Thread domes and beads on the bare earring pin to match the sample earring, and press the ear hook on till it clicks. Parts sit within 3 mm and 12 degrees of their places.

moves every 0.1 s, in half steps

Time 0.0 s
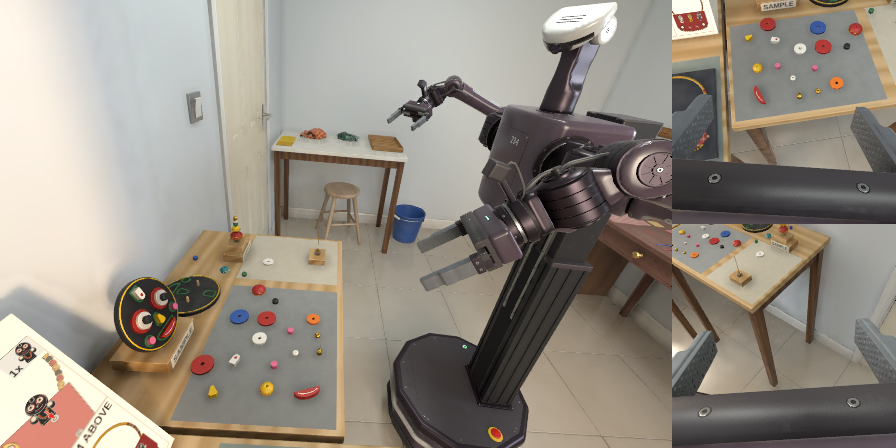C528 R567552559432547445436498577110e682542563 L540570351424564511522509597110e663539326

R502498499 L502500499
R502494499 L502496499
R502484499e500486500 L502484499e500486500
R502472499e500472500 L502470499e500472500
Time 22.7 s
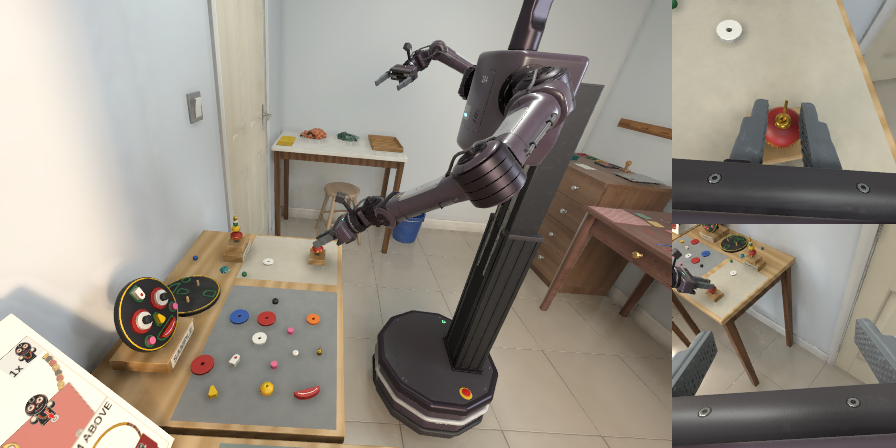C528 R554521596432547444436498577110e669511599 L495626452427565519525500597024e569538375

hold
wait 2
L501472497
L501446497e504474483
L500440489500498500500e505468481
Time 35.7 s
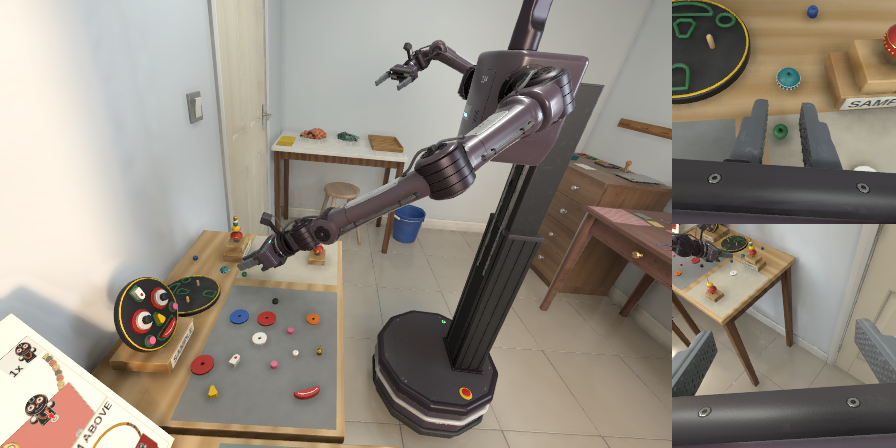C528 R555521596432547444436498577110e670511599 L446631425420559514517500598024e557544393

L501500497
hold
L502508499
L502522499
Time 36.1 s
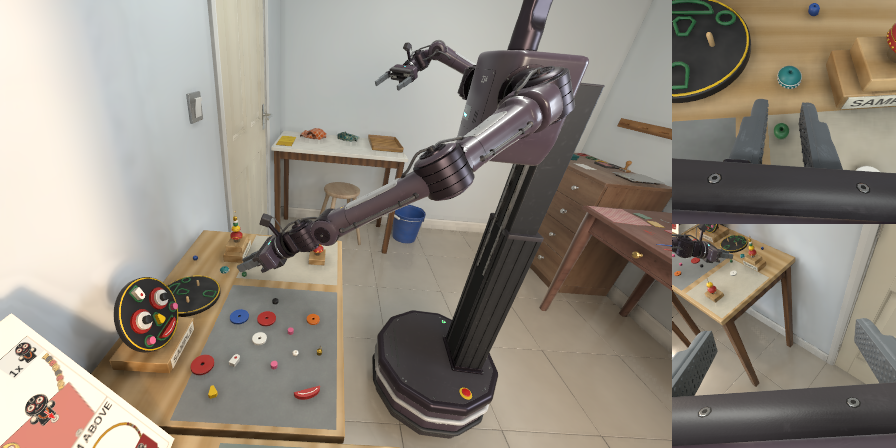C528 R554521596432547444436498577110e669511599 L445633425420559514517500598024e557544394

L502530499499500498500
L502528499
L502520499
L501510497
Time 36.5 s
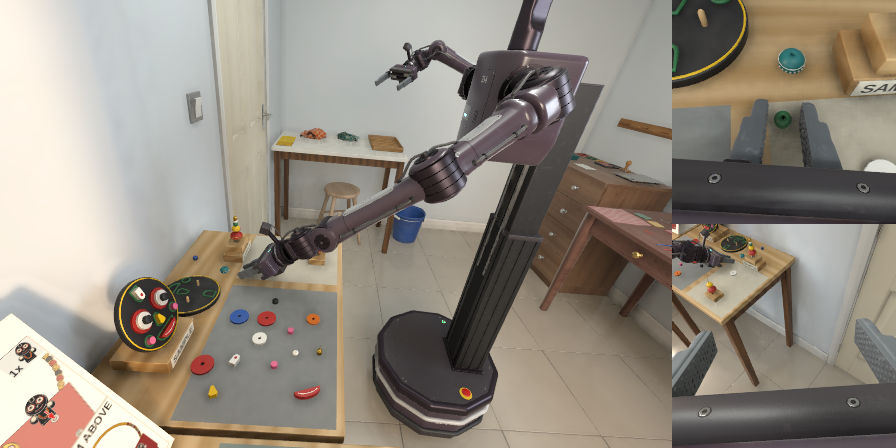C528 R554521596432548444436498577110e669511599 L445639425421560514517500598024e556548399

L501502497
hold
hold
L502498499500500500475
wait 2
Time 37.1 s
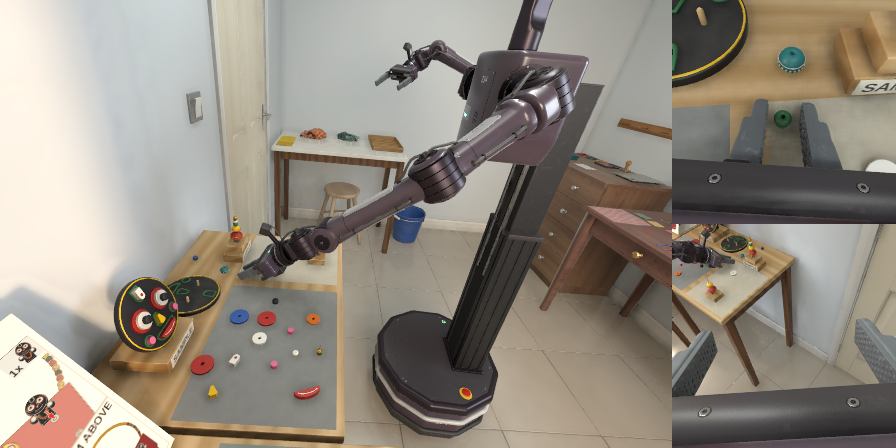C528 R554521596432547444436498577110e669511599 L445639425421560514517500598024e556549400

hold
hold
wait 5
L504498499
hold
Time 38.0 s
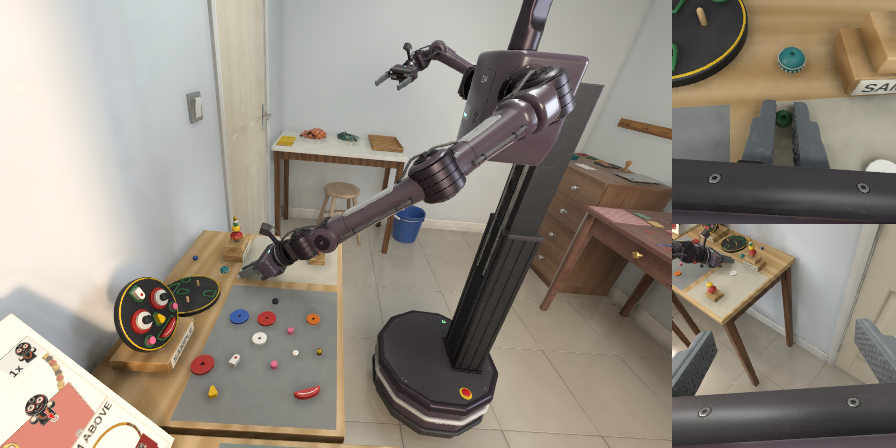C528 R554521596432547444436498577110e669511599 L445639426421560514517500598012e556549400

hold
hold
L507478502
L516456507
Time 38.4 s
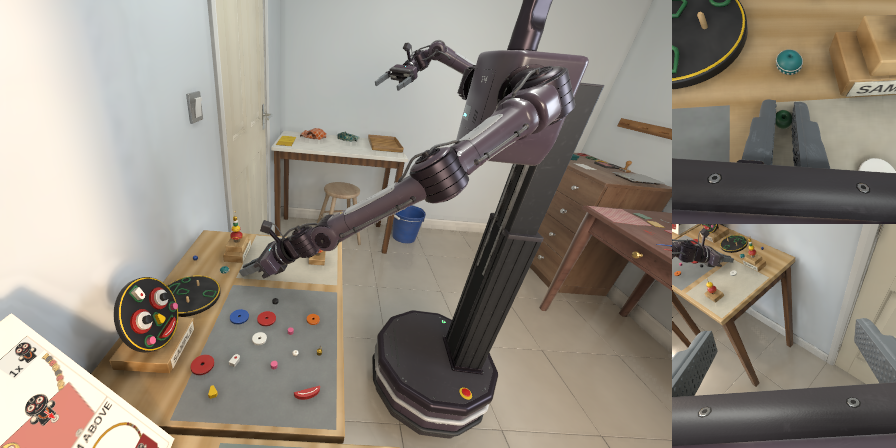C528 R554521596432547444436498577110e669511599 L446636426421559514517500599012e557547398

L534444516501502502500
L557446529500504500500
L569450537500504500500
L573456542500504500500
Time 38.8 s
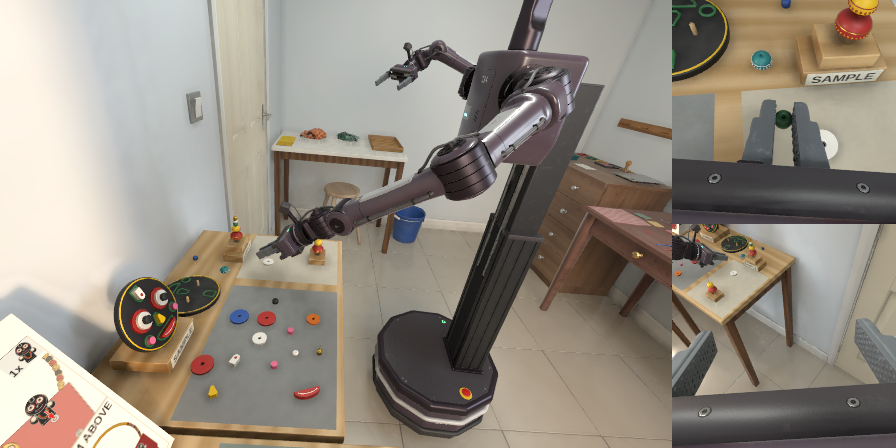C528 R555521596432547444436498577110e669511599 L459625433421559515519500598012e561539384

L573460544500506500500
L574466546
L578470544500504500500e516480474
L580472544500504500500
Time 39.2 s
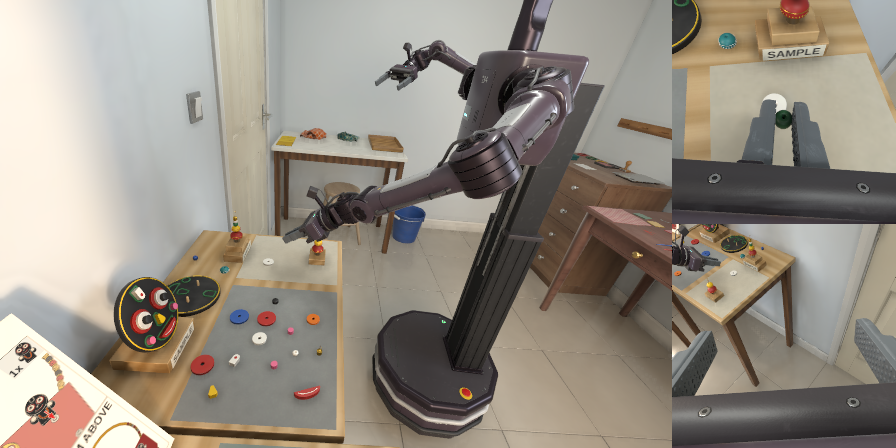C528 R554521596432547444436498577110e669511599 L475617443422559518523501597012e566535376

L575470543503504501500
L573474542502504499500
L558480533
L540488521500502500500
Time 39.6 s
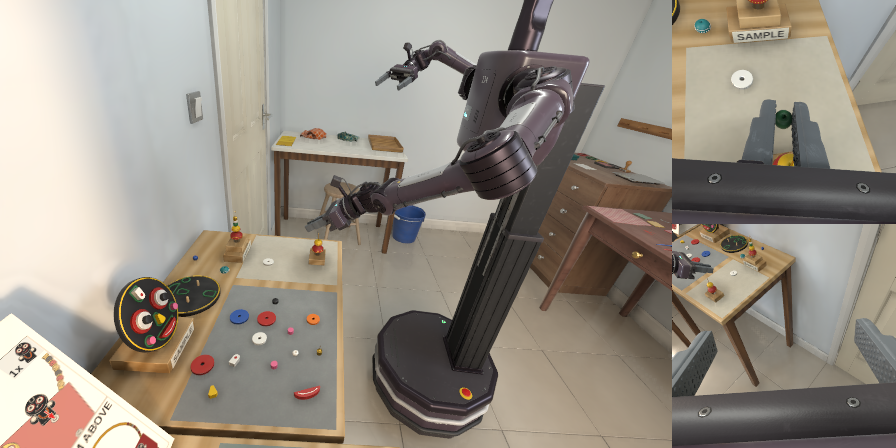C528 R555521596432547444436498577110e669511599 L490612451422560520525500597012e569533372

L522494511
hold
hold
hold
L516500498
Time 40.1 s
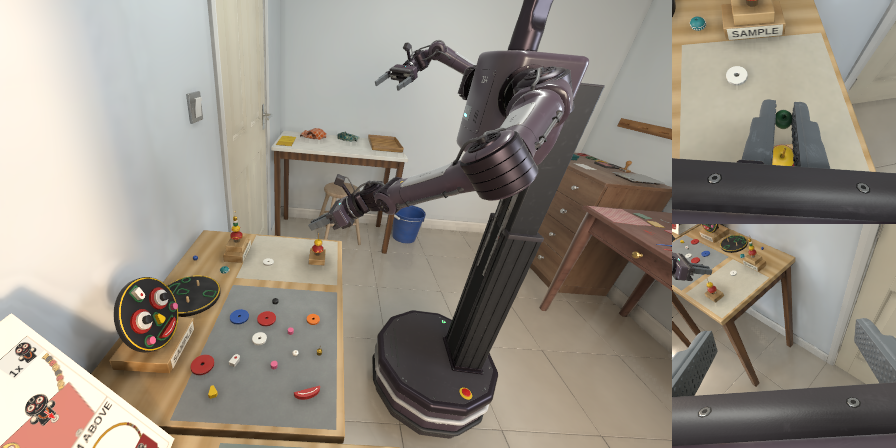C528 R554521596432548444436498577110e669511599 L491612452422560520525500597012e570533372

L531502496
L526508496
L514514497
L506518498
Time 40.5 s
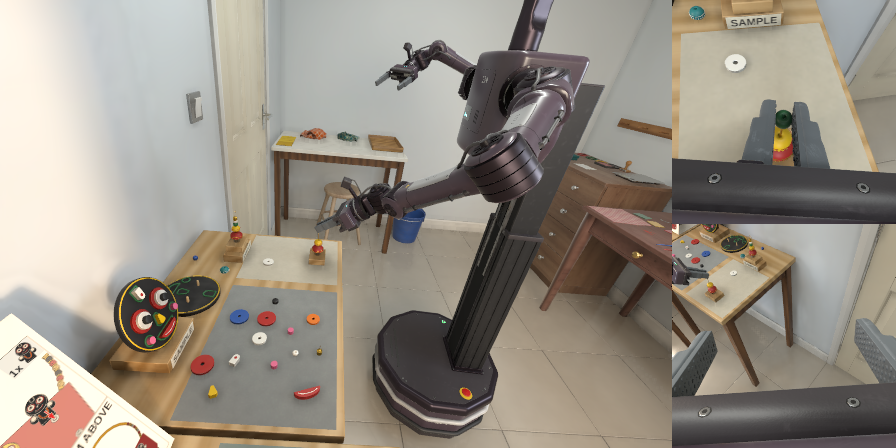C528 R555521596432547444436498577110e669511599 L496614452422559520525500597012e571534371

L502518499
L500522500
L502526499
L504522499
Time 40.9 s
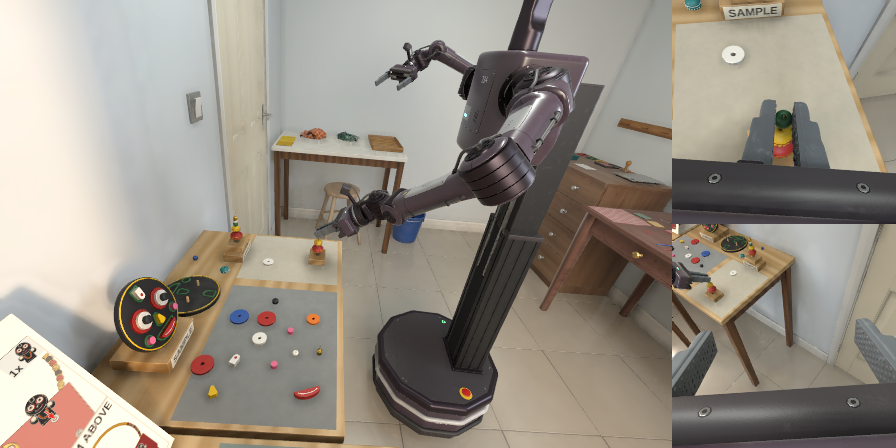C528 R554521596432548444436498577110e669511599 L496619452422560521525500597012e570536373

L503514497
hold
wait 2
L501498497500500500515
L501498497500500500512
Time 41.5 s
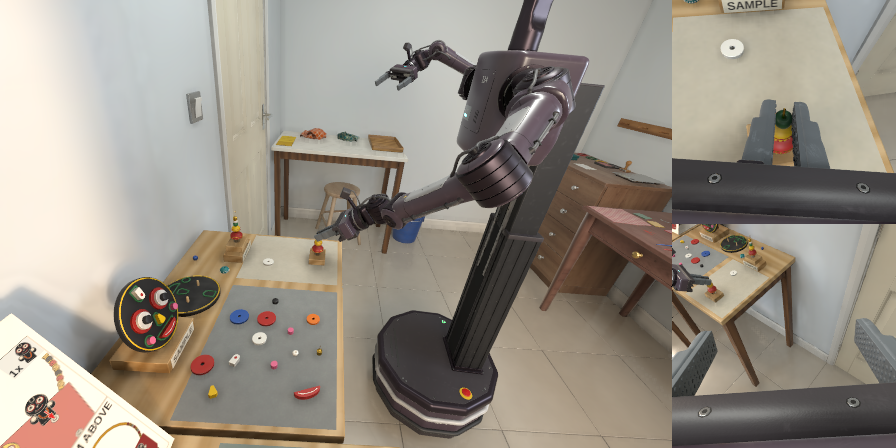C528 R554521596432547444436498577110e669511599 L496621452422560520525500597012e570537374

hold
hold
L502500499
hold
hold
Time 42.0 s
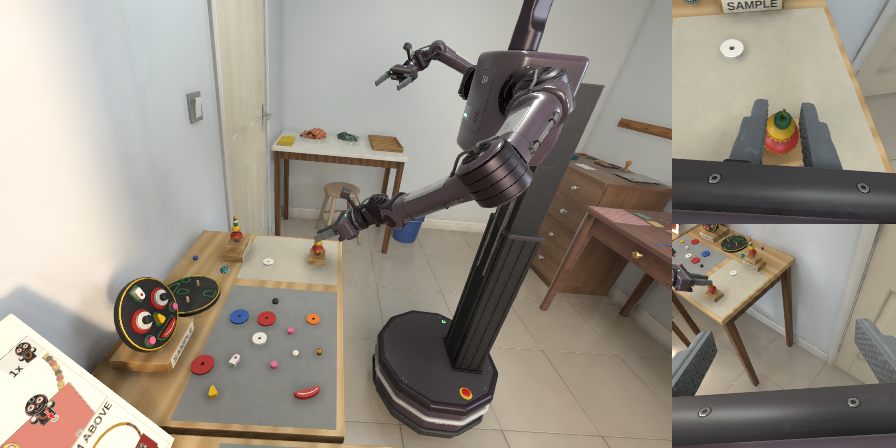C528 R554521596432547444436498577110e669511599 L496621452422560520525500597024e570537374

hold
L501476497
L502454493500498500500
L499452470500496500500
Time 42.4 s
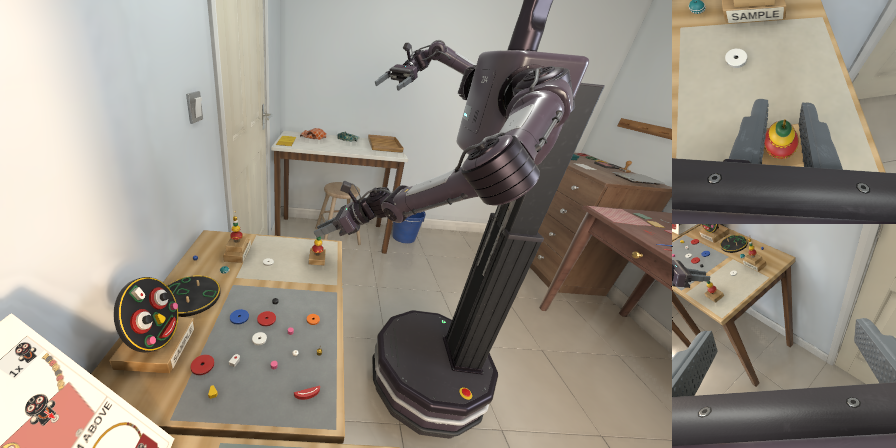C528 R554521596432547444436498577110e669511599 L496615451422560520525500597024e571535372

L498462441500494500500
L496476413500492500500
L492488400500490500500
L492496393499488498500e539466469
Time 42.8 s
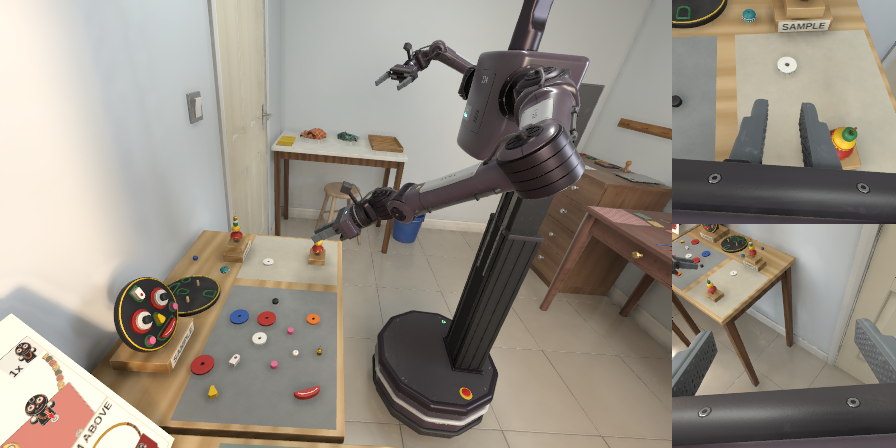C528 R554521595432547444436498577110e669511599 L494611432421560514518500598024e580528364

L493502391499488498500e537468474
L493508391500490500500
L495512395500490500500
L494512393499490498500
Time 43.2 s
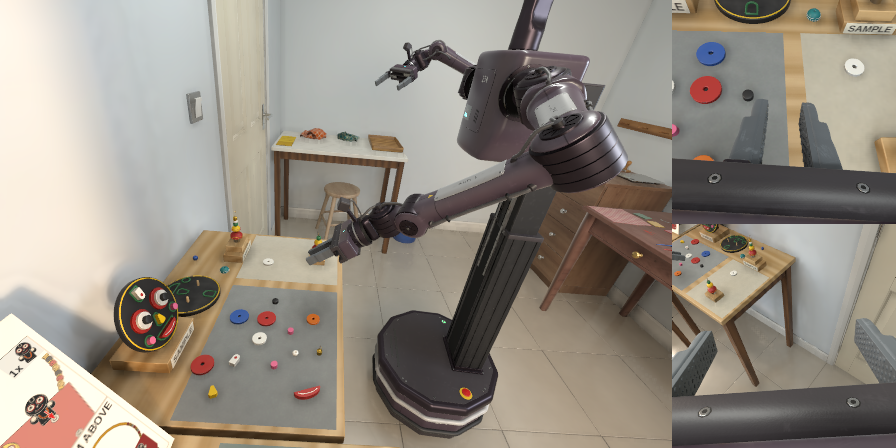C528 R554521596432547444436498577110e669511599 L492612408421561507510500600024e588522359

L495516395501490497500
L493520395502488499500
L493522395500488500500
L494526397499490498500
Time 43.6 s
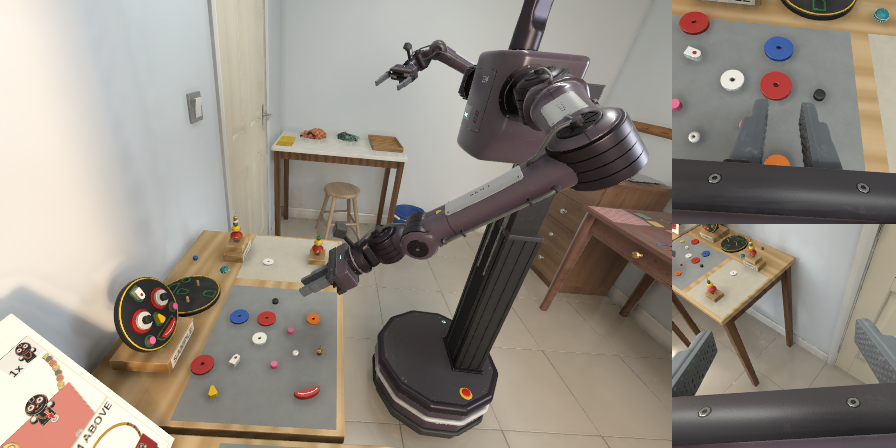C528 R554521595432548444436498577110e669511599 L490617384421562501501500600024e592521357

L494532399499490498500
L495542405499490498500
L496548415499490498500
L498546441500492500500e473522513
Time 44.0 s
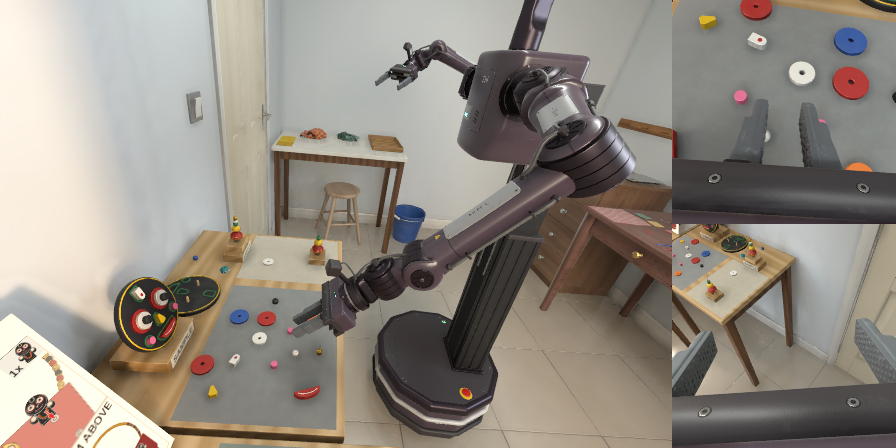C528 R554521595432548444436498577110e669511599 L489627365422563495494500600024e590524358

L502542467500494500500
L499522487
hold
L502498499498498501500
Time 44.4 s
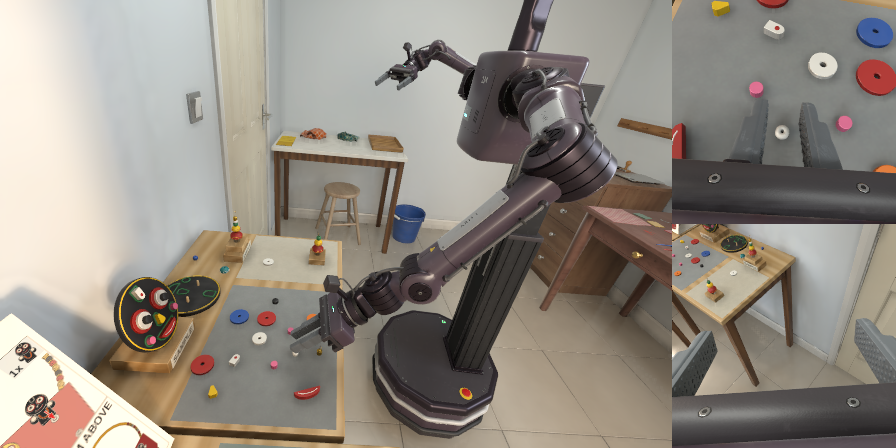C528 R554521595432548444436498577110e669511599 L488632362422563494492500600024e587527360

hold
L503498501
L503502501
L503514501
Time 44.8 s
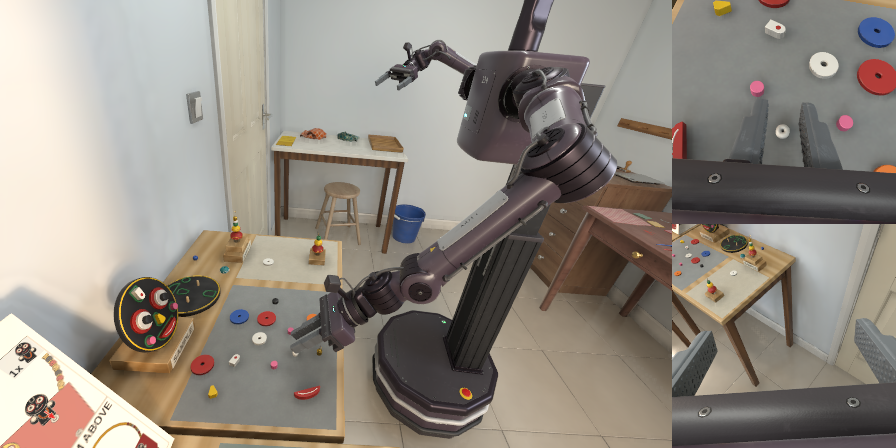C528 R554521595432548444436498577110e669511599 L489632362422563493491500600024e587527360

L501528504502500499500
L501530504
L503524501
L502516499
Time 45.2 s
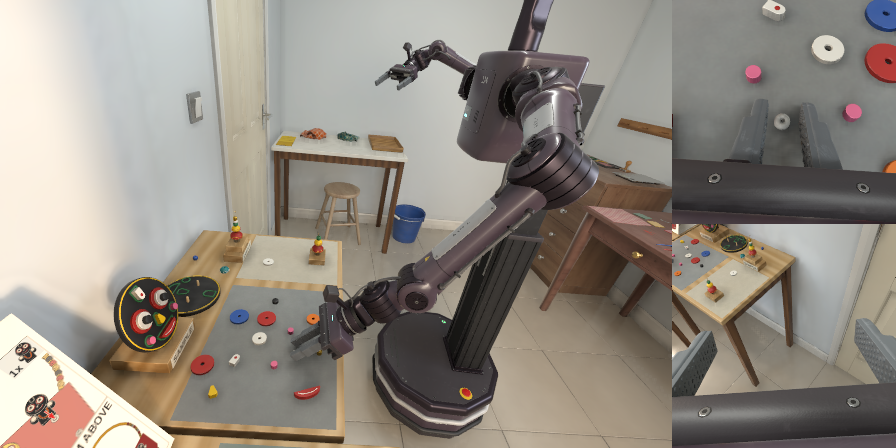C528 R554521595432548444436498577110e669511599 L489639362423563494491499600024e584531362

L502508499
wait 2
L503498501500500500475
hold
L500498500
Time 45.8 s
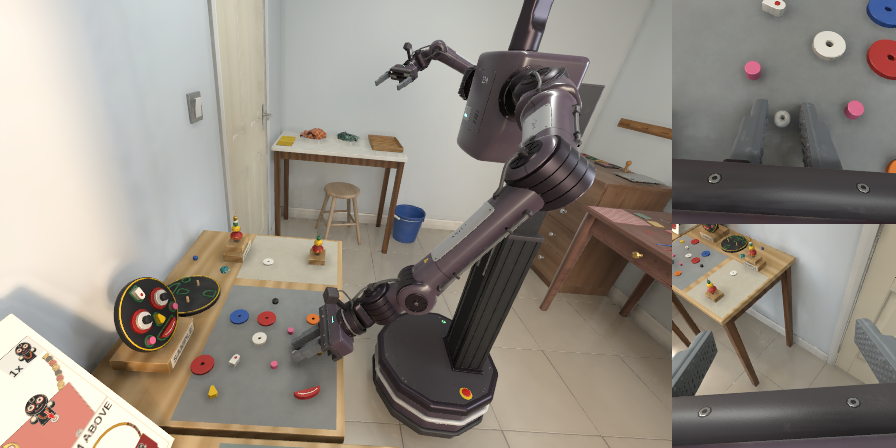C528 R554521595432548444436498577110e669511599 L489639362423563494491500600024e584532363

hold
hold
hold
hold
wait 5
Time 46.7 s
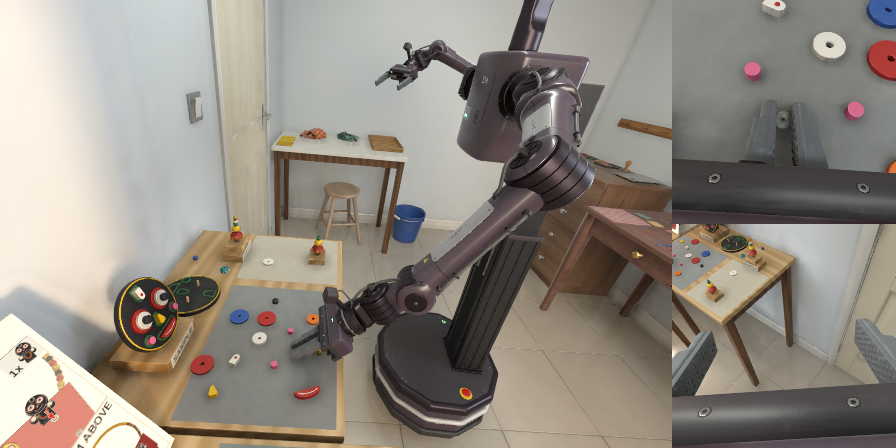C528 R554521595432548444436498577110e669511599 L488639362423563494491500600011e584532363

L501486504
L501472508500502500500
L502468516500504500500
L502472527500504500500
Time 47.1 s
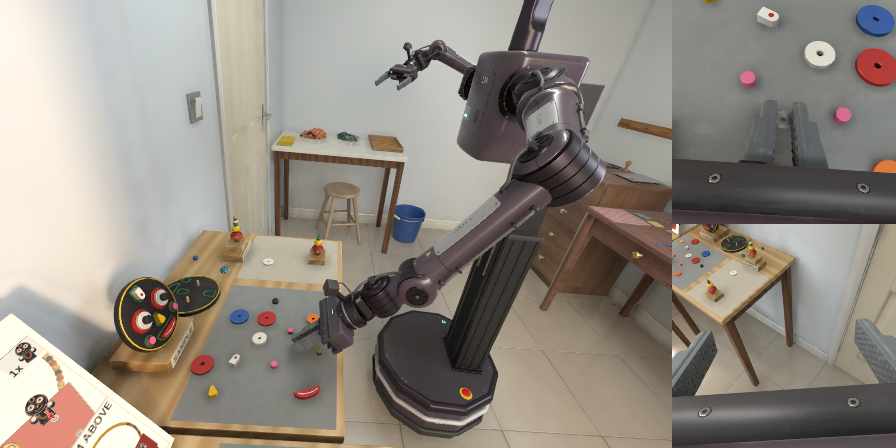C528 R554521595432548444436498577110e669511599 L489635364423563495493500600011e586529361

L502474538500504500500
L501474547500506500500
L501472562500508500500
L503470578500508500500
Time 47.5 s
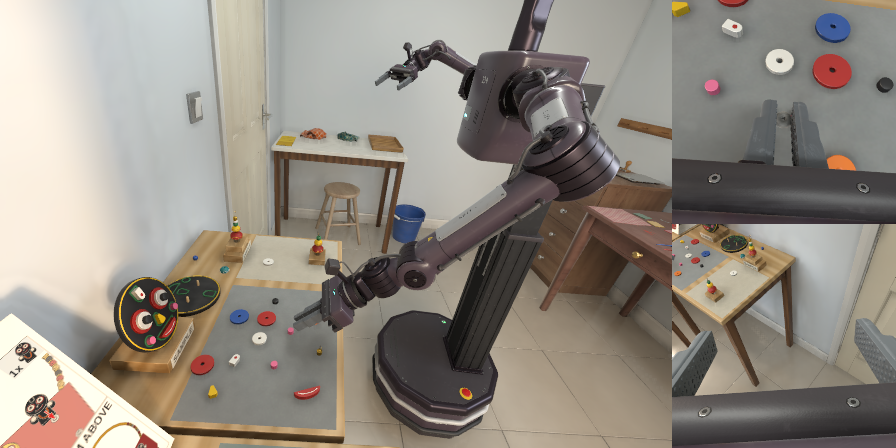C528 R554521595432548444436498577110e669511599 L489629375423563498497500600011e587526359

L505470588500510500500
L503470595500512500500
L503472600500512500500
L503474600501510502500e480498508
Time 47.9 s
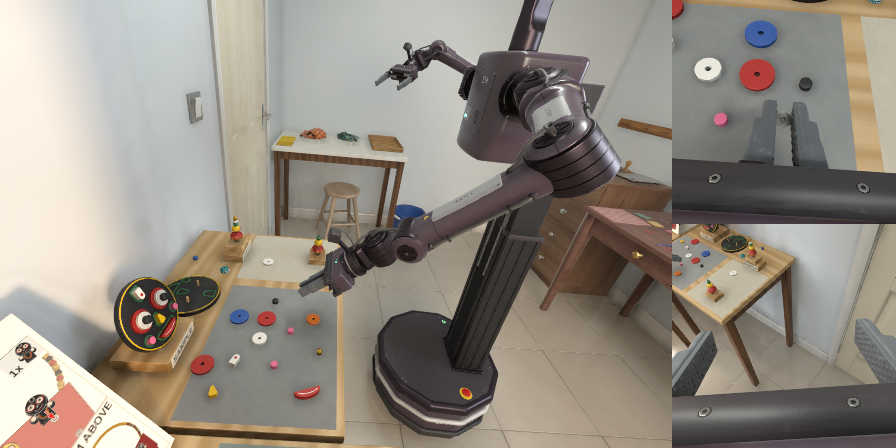C528 R554521595432548444436498577110e669511599 L489623396423563504505500600011e587525360

L504478597501510502500
L502478598500510500500
L505478599502510499500
L504478602502512499500
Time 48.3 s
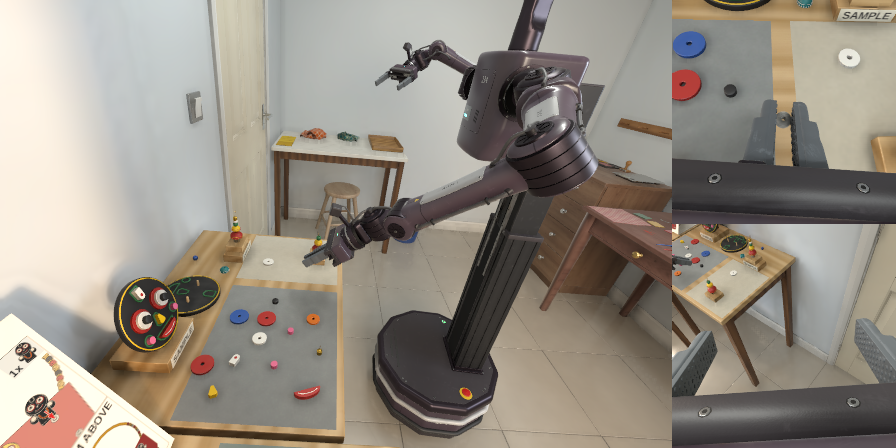C528 R554521596432548444436498577110e669511599 L490618418423563510513500599011e581526362

L503480600500512500500
L504480597500510500500
L503482595500510500500
L502482592500510500500e458514534
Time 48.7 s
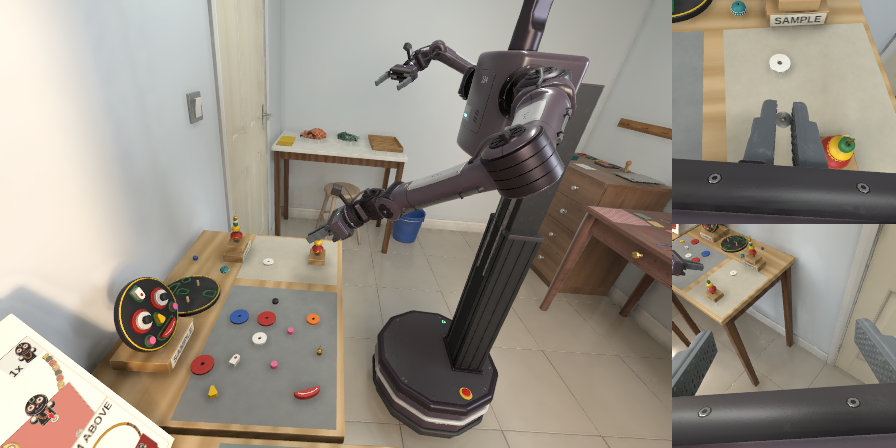C528 R554521596432548444436498577110e669511599 L490614440424563517521500598011e574530368

L504488574500508500500e464508529
L505492552500506500500
L504494526
hold
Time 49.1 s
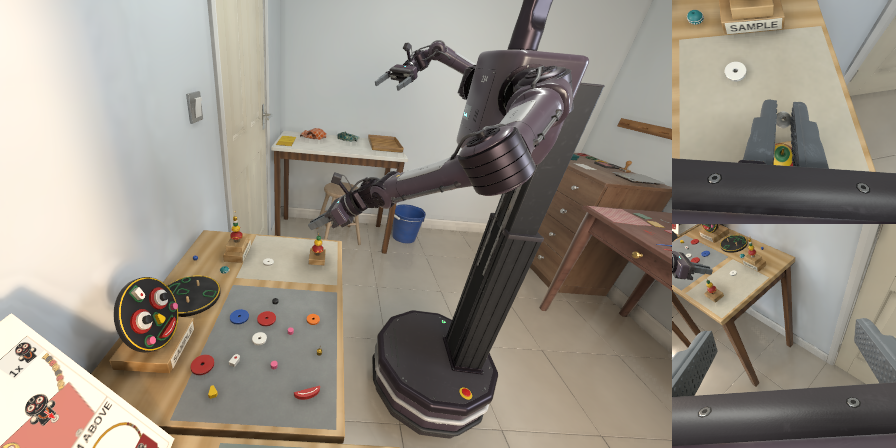C528 R554521596432547444436498577110e669511599 L491612453425563520526500597011e568532373

hold
hold
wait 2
L501500497
hold
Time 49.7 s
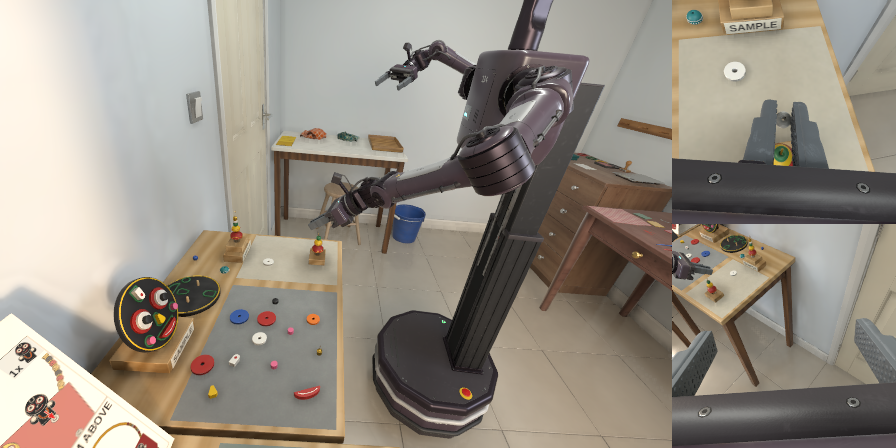C528 R554521596432547444436498577110e669511599 L491612453425563520526500597011e568532373

hold
L519500494
L533502491
L527508493503500501500
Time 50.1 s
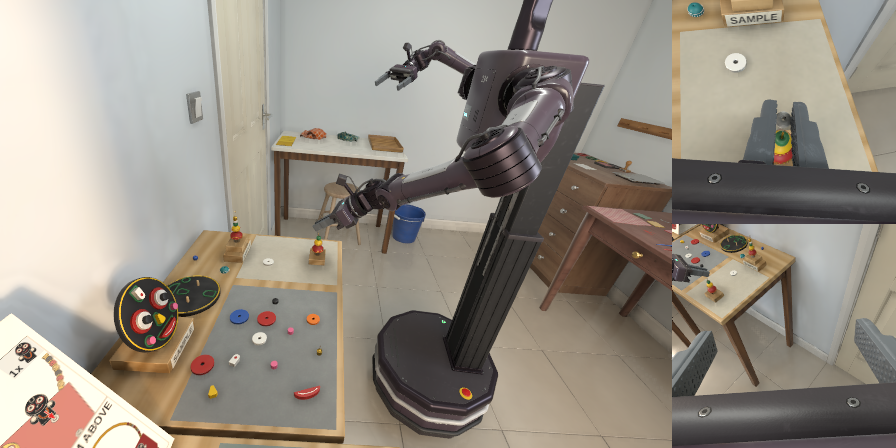C528 R554521596432547444436498577110e669511599 L495613452425563520526500597011e570531371

L514514497
L505520496
L501518497
L502514499
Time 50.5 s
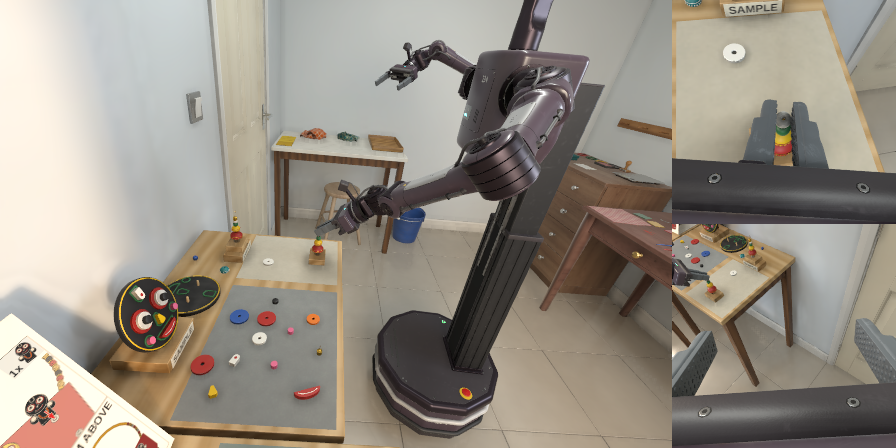C528 R554521596432548444436498577110e669511599 L496617452425563521526499597011e570533372

L502512499
hold
L504502499
hold
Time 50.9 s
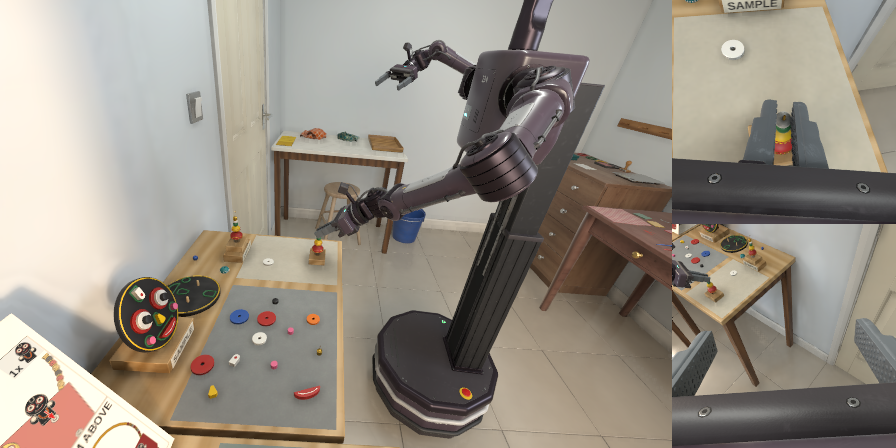C528 R554521596432547444436498577110e669511599 L496618452425563521526499597011e570534372

hold
hold
L501498497500500500515
L501498497500500500513
hold
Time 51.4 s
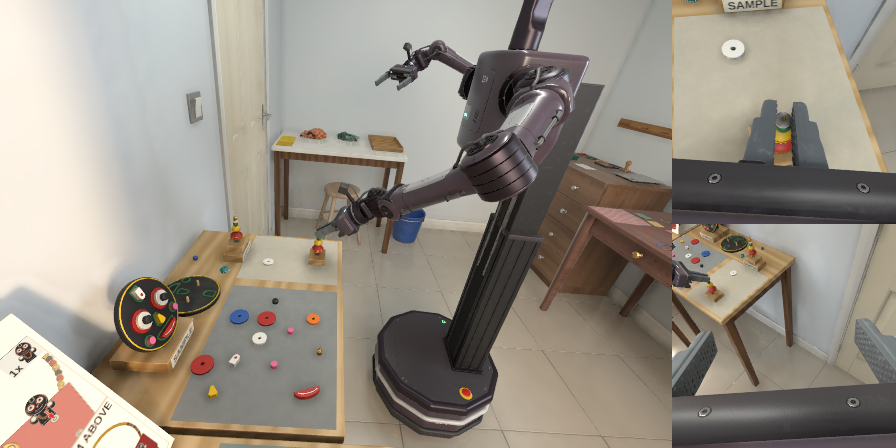C528 R554521596432547444436498577110e669511599 L496618452425563521526499597012e570534372

hold
hold
hold
hold
hold
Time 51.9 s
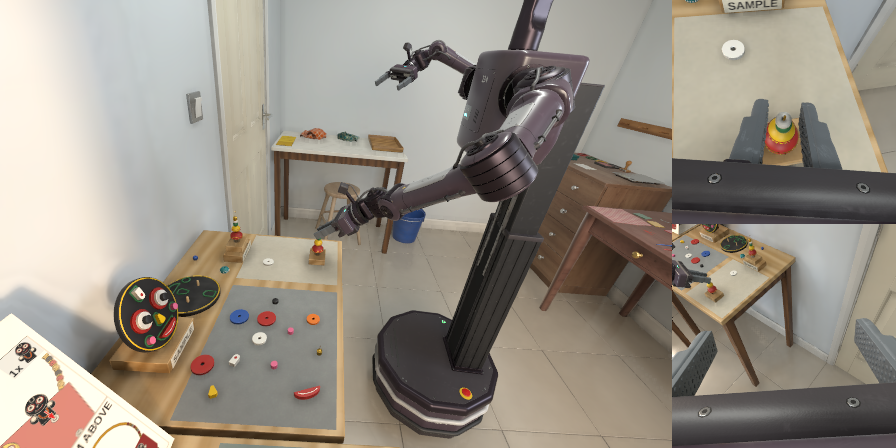C528 R554521596432547444436498577110e669511599 L496618452425563521526499597024e570534372

L501478497500496500500
L501458497500490500500
L502460488500484500500
L504478473500476500503
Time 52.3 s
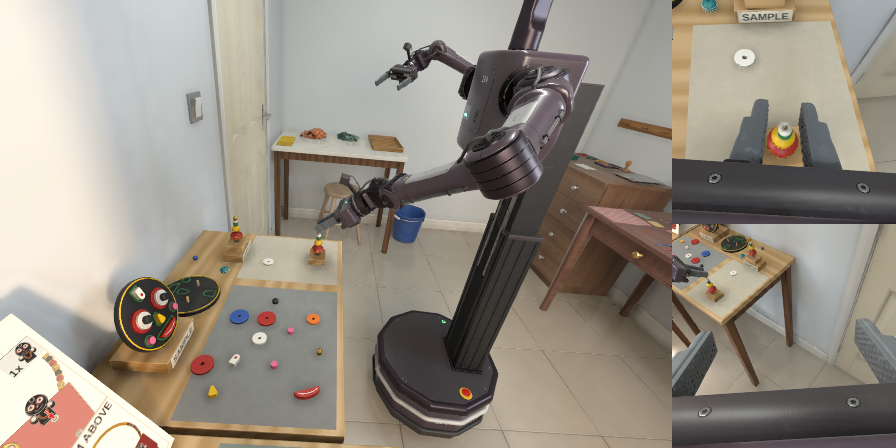C528 R554521596432547444436498577110e669511599 L496611450423563513516499599024e571532371

L505492447500464500500
L507504424500452500500
L508510411500444500497
L508514406500442500500
